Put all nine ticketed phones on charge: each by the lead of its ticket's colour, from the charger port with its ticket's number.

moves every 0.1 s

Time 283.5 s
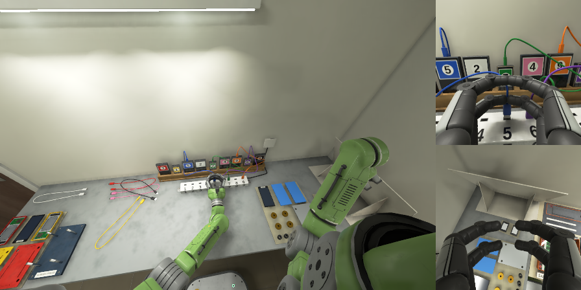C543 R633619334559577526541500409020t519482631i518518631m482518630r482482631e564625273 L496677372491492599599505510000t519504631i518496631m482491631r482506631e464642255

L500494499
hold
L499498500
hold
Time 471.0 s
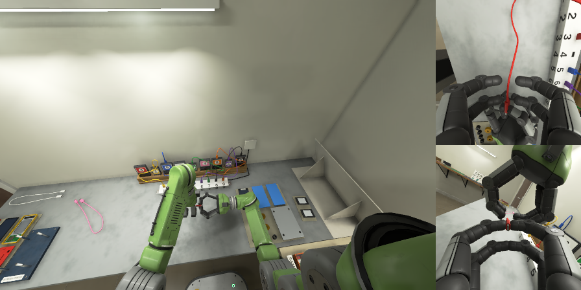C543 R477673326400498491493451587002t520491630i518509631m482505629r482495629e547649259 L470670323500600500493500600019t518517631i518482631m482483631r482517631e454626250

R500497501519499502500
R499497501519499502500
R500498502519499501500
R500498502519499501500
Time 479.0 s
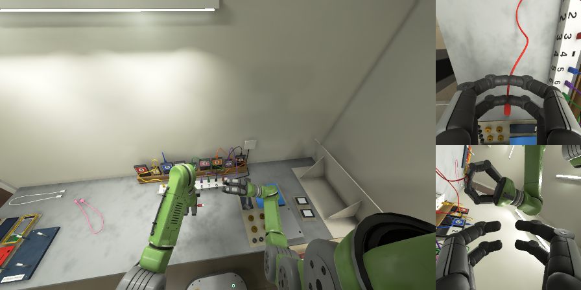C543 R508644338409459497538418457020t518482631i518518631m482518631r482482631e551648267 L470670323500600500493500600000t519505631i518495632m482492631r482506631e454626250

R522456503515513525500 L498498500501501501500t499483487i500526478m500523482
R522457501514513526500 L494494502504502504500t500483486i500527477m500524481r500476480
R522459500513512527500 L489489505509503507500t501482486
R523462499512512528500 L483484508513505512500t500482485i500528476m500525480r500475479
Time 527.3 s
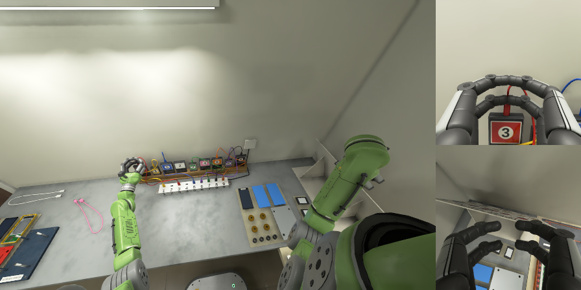C543 R634618333559577526541500409020t518482631i518518631m482518631r482482631e570631280 L389650378488482598599498512000t519504631i518496632m482493631r482506631e437642254

L500503499i500535463
Lt500483484i500527474m500526477r500475476
Lt500499494i500507491m500508492r500493492
Lt500511500i500490498m500493499r500509499
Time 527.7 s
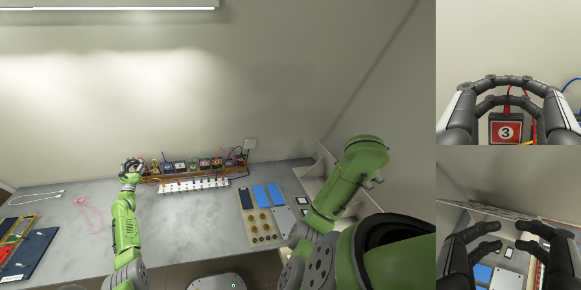C543 R634618334559577526541500409020t518482631i518518631m482518631r482482631e570631280 L389650379488482598599498512000t519505630i518496631m482493630r482506631e437642255

L500502499t500511501i500488500m500490500r500511500
Li500489502m500489502r500512502
Lm500494502r500506502
Lm500499501
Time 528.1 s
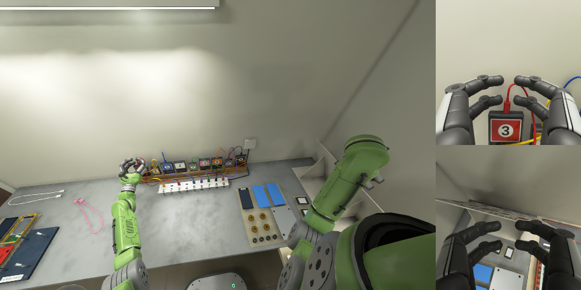C543 R634618334559577526541500409020t518482631i518518631m482518631r482482631e570631280 L389651378488482598599498512015t519516631i518485630m482483631r482517631e437642254

L500499497
L501497488r500499500
L502496478500501501500
L502496469499502506500
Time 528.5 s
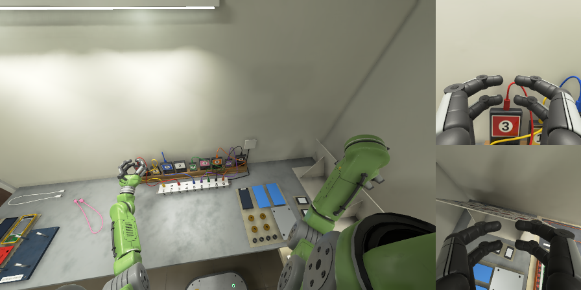C543 R634618333559577526541500409020t518482631i518518631m482518631r482482631e570631280 L390650374489483598599499511017t519517631i518484631m482484631r482517631e439643251

L501495466497505512500
L500496469495508519500
L498498474493511524500
L496501477491512526500
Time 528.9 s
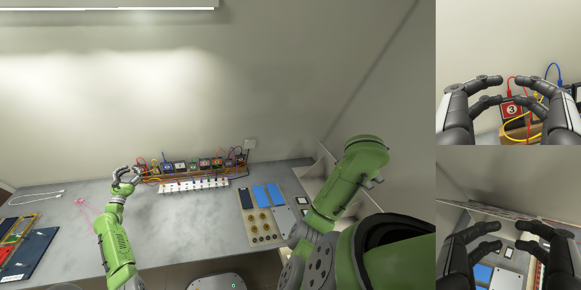C543 R634618334559577526541500409020t518482631i518518631m482518631r482482631e570631280 L390649362502488599597523501017t519517631i518484631m482484631r482516631e440643245

L494502477489513526500
L494503478488514526500
L493503478487514526500
L492503479486514525500
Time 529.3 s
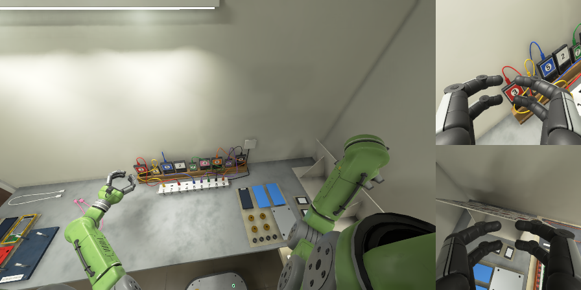C543 R634618334559577526541500409020t518482631i518518631m482518631r482482631e570631280 L389651353521509597581554477017t519517631i518484631m482484631r482516631e436641245

L491504479485514525500
L491504481485514524500
L491506481484514523500
L491506481483514523500
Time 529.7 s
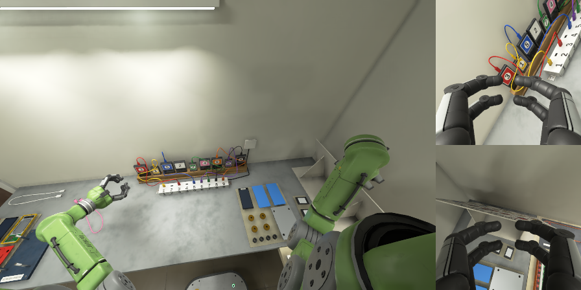C543 R634618334559577526541500409020t518482631i518518631m482518631r482482631e570631280 L386655345531538587553570451017t519517631i518484631m482484631r482516631e430637248

L492506481482514522500
L492506482481514521500
L492507482480515520500
L492506482480515520500
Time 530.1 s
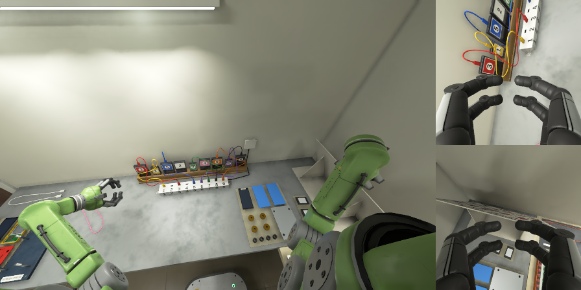C543 R634618334559577526541500409020t518482631i518518631m482518631r482482631e570631280 L382659337530568567519564426017t519517631i518484631m482484631r482516631e425632252

L492507481480515519500
L493507481479514518500
L493508482478514518500
L493508483478514518500
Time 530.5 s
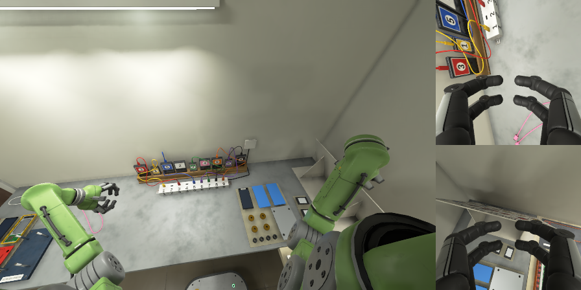C543 R634618334559576526541500409020t518482631i518518631m482518631r482482631e570631280 L379663329520590538488540409017t519517631i518484631m482484631r482516631e423628257

L494508483478514516500
L495507485480512514500
L495505487483510511500
L497504490487507508500
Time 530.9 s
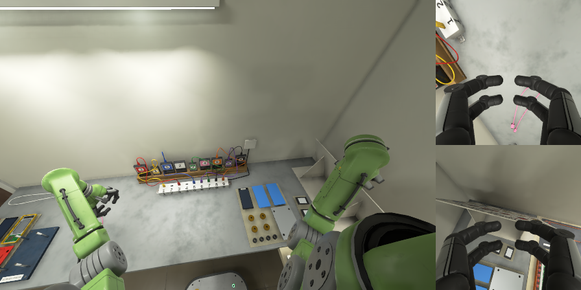C543 R634618334559577526541500409020t518482631i518518631m482518631r482482631e570631280 L376666322506599511468513406017t519517631i518484631m482484631r482516631e423626263

L498503493491505505500
L499502496495502503500
hold
L500499499
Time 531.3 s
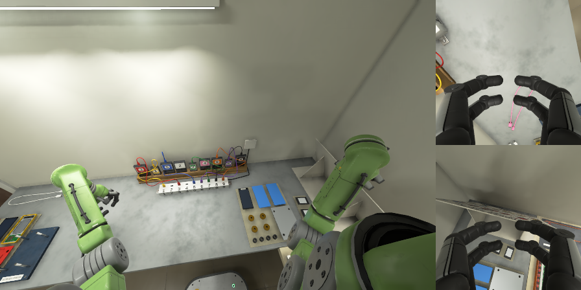C543 R634618334559577526541500409020t518482631i518518631m482518631r482482631e570631280 L375667320500600499462500407017t519517631i518484631m482484631r482516631e424626264

hold
hold
B500506500
B501518500
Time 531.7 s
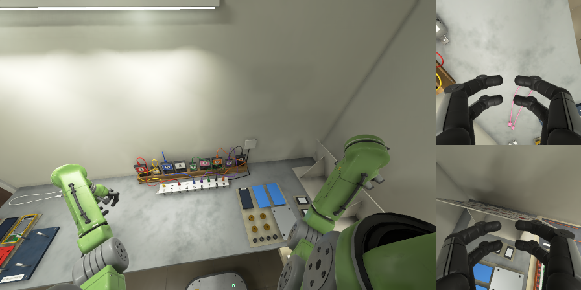C543 R634618333559577526541500409020t518482631i518518631m482518631r482482631e570631280 L374666320500600500462499407017t519517631i518484631m482484631r482516631e423626264

B501531500
B501542500
B501551500
B502558500
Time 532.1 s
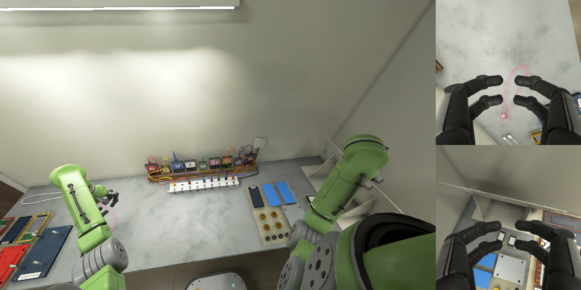C543 R633618333559577526541500409020t518482631i518518631m482518631r482482631e572631280 L374667320500600500462500407017t519517631i518484631m482484631r482516631e425626265

B502562500
B502561500
B502558500
B502551500
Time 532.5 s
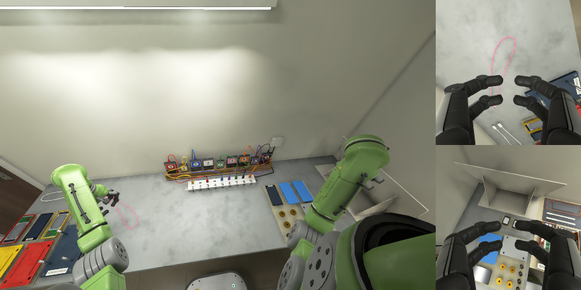C543 R635617334559576526541500409020t518482631i518518631m482518631r482482631e574631280 L375667320500600500462500407017t519517631i518484631m482484631r482516631e427626265

B501543500
B501532500
B501520500
hold
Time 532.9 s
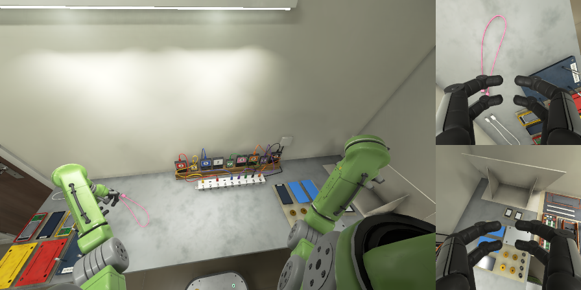C543 R636617334559576526541499409020t518482631i518518631m482518631r482482631e573631280 L376667320501600500462500407017t519517631i518484631m482484631r482516631e427626265

hold
hold
hold
hold
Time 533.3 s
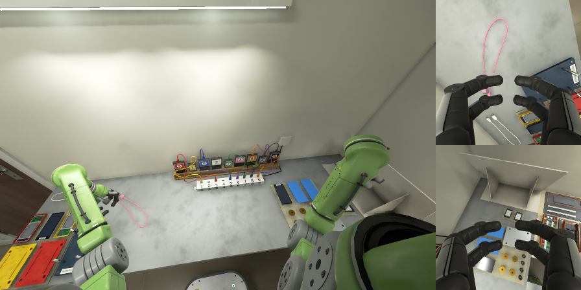C543 R634618333559577526541500409020t518482631i518518631m482518631r482482631e569631280 L374666320500600500462500407017t519517631i518484631m482484631r482516631e422626264

hold
hold
hold
hold
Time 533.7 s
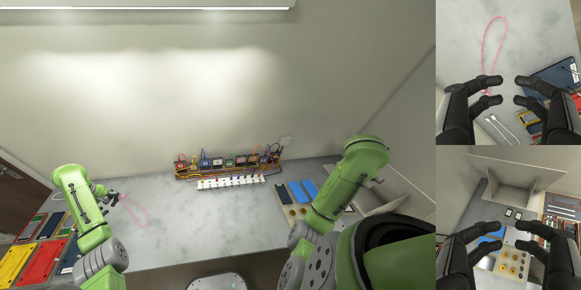C543 R635617334559576526541500409020t518482631i518518631m482518631r482482631e571631280 L375667320500600500462500407017t519517631i518484631m482484631r482516631e424626264

hold
L501501507
L499504517
L497507529501500501500
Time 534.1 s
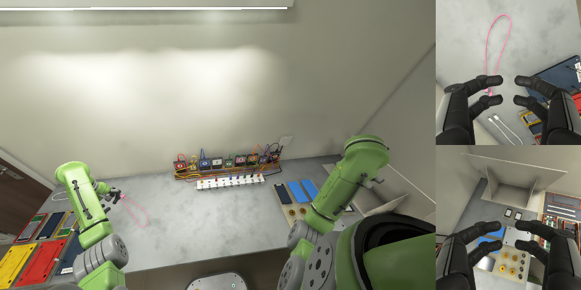C543 R634618334559577526541500409020t518482631i518518631m482518631r482482631e570631280 L374668325500600500463500407017t519517631i518484631m482484631r482516631e422625267

L496510537
L496515543
L497519544501501500500
L498524534
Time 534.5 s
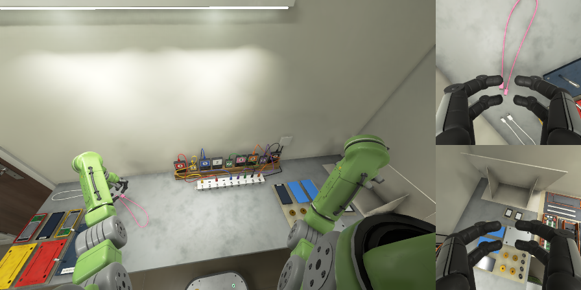C543 R634618333559577526541500409020t518482631i518518631m482518631r482482631e570631279 L373675342500600500462500408017t519516631i518484631m482484631r482516631e418622278

L499525521501500500500
L500523508
L500517502
L500509499
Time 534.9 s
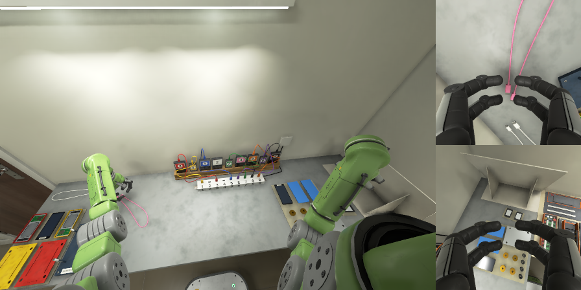C543 R634618333559577526541500409020t518482631i518518631m482518631r482482631e570631279 L373684346500600500462500407017t519517631i518484631m482484631r482516631e417621282

hold
L500500499
hold
L500501499
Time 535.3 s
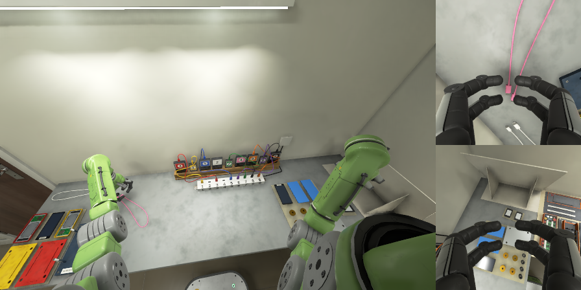C543 R634618333559577526541500409020t518482631i518518631m482518631r482482631e570631279 L373684346500600500462500407017t519517631i518484631m482484631r482516631e417621282

L499506499500501500500
L498513499
L497519499500502500500
L497522499500502500500
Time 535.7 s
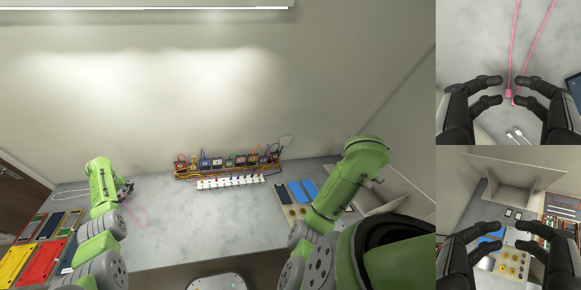C543 R634618333559577526541500409020t518482631i518518631m482518631r482482631e570631280 L372689346500600500461500408017t519517631i518484631m482484631r482516631e416622283

L498520499
L499517499500501501500
L500515499
L500514499
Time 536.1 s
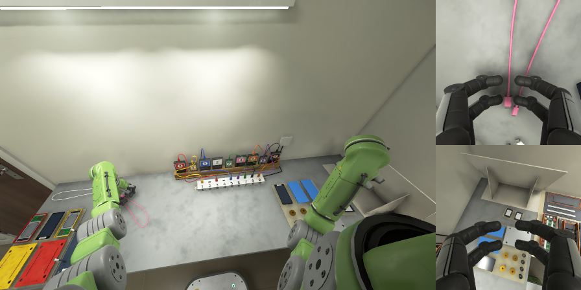C543 R634618333559577526541500409020t518482631i518518631m482518631r482482631e570631279 L371698346500600499459499409017t519517631i518484631m482484631r482516631e415622284

L500511499
L500509498
L500506499
L501505499
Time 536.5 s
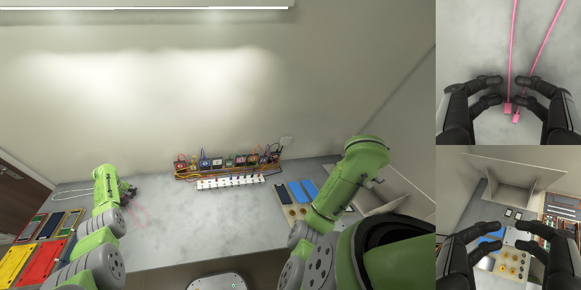C543 R634618333559577526541500409020t518482631i518518631m482518631r482482631e570631280 L371701346500600500459500409017t519516631i518484631m482484631r482516631e415622284

hold
hold
hold
Lt500497500i500503500m500503500r500497500
L501502498t500495500i500505500m500505500r500495500
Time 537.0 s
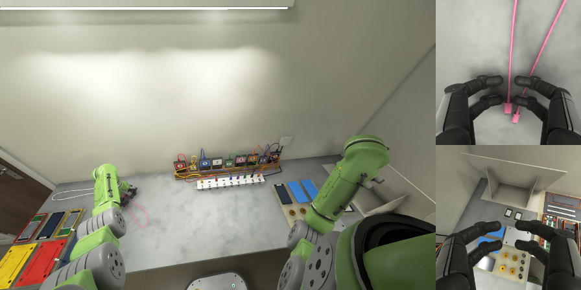C543 R634618334559577526541500409020t518482631i518518631m482518631r482482631e570631280 L371701346499600500459499409015t519516631i518484630m482484631r482516631e414621285

Lm500505500
Lt500496500i500505500m500505500r500495500
Lt500497500i500505500m500505500r500495500
L501502499t500497500m500505500r500495500
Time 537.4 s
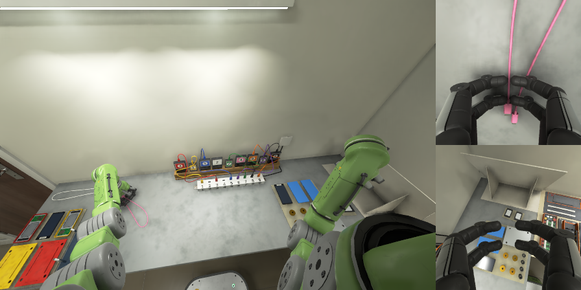C543 R634618334559577526541500409020t518482631i518518631m482518631r482482631e570631280 L371701346499600500459499409004t519510630i518491630m482491630r482511630e415622285

Lt500497500i500504500m500505500r500495500
Lt500497500i500504500m500502500r500500501
Lt500496500i500504500m500499500
Lt500496500i500505500
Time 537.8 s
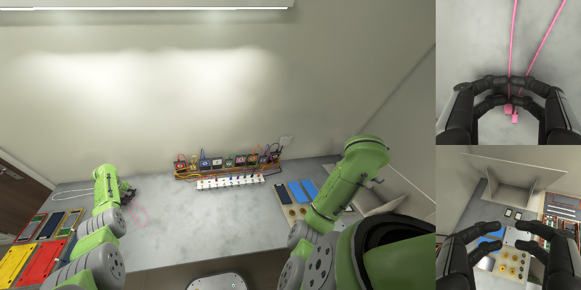C543 R634618334559577526541500409020t518482631i518518631m482518631r482482631e570631280 L371701346499600500459499409000t519508631i518494631m482492631r482510631e414622285

Lt500498500i500502500
Lt500497497i500506496m500507497r500494497
Lt500496496i500507495m500508496r500493496
Lt500496497i500506496m500506497r500494497
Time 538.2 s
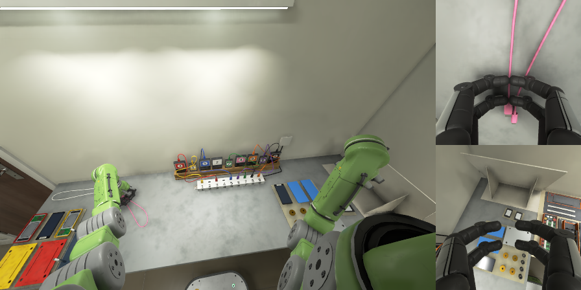C543 R634618334559577526541500409020t518482631i518518631m482518631r482482631e570631280 L371701346499600500459500409000t519508631i518494630m482493630r482509630e414621285

hold
hold
L501499498i500507496m500506497r500494497
L501495498t500495497i500508496m500507497r500493497
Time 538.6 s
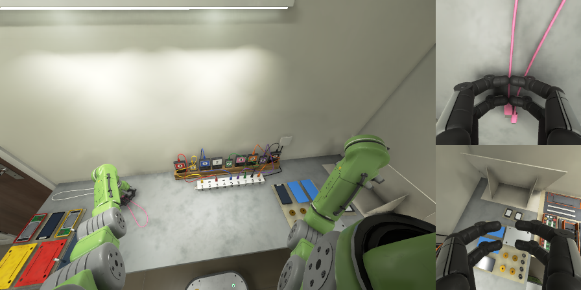C543 R634618333559577526541500409020t518482631i518518631m482518631r482482631e570631280 L371701346499600500459500409000t519508631i518494630m482494630r482509630e415622284

L500489499t500494497i500509495m500508496r500492496
L500483499t500494496m500509495r500491495
L500476499t500493496i500510494
L503473498501500499500t500492495i500511493m500510494r500489494
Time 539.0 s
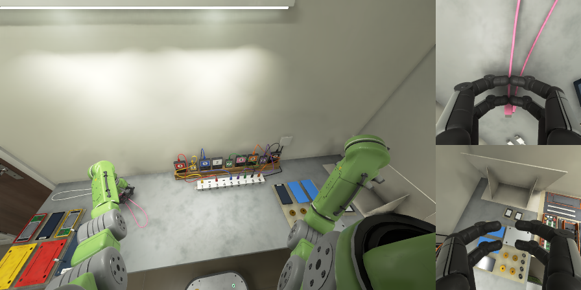C543 R634618333559577526541500409020t518482631i518518631m482518631r482482631e570631279 L371694346500600500459500409000t519508631i518494631m482494630r482509630e416622283

L510468500508496497500i500512493m500511493r500489493
L519466502514492494500i500513492m500512493r500488493
L531468502519488490500t500491494i500513491m500513492r500487492e517521470
L540473503522486487500i500514490m500514491r500486491e521524466
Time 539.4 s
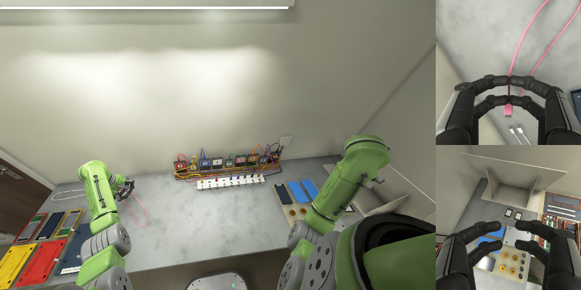C543 R634618333559577526541500409020t518482631i518518631m482518631r482482631e570631279 L379682347506598517469518407000t519507631i518494631m482494630r482509630e421627274

L549480503522485484500t500490493i500515490e525525463
L553484504521485483500t500489493i500516489m500515490r500485490
L556487504520485481500r500484490
L557488504520485480500t500488492i500517488m500517489r500483489
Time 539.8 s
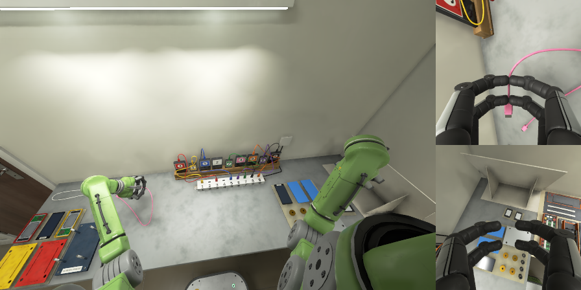C543 R634618334559577526541500409020t518482631i518518631m482518631r482482631e570631280 L399675350519586548496549413000t519507631i518494631m482494630r482509630e432637259

L558489503520486480500i500518487m500517488r500482488
L558490501519486479500t500487491i500519487m500518488
L559491500519486478500i500519486m500519487r500481487
L560492498518486477500t500486490i500520485m500520486r500480486
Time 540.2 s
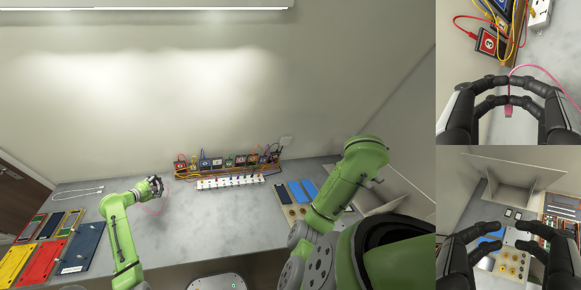C543 R634618334559577526541500409020t518482631i518518631m482518631r482482631e570631280 L426669352528560575533568434000t519507631i518494631m482494630r482509630e446643242

L561494496517486477500i500521484m500520485
L562496495517487476500t500486489m500521484r500479485
L564499497516488476500t500485489i500522483m500522484r500478484
L564501500515489475500t500485488i500523482m500522483r500477483
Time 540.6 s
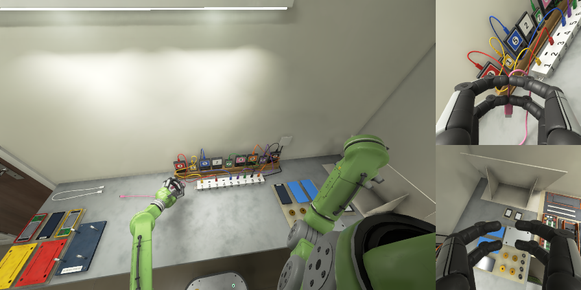C543 R634618334559577526541500409020t518482631i518518631m482518631r482482631e570631280 L452667352528532590564564458000t519507631i518494631m482494630r482509630e454644223

L564503505514490475500t500484488
L564504509513490476500t500484487i500524480m500523481r500476482
L564504513511490477500t500483487i500525480m500524481r500475481
L564503515510490478500i500525479m500525480
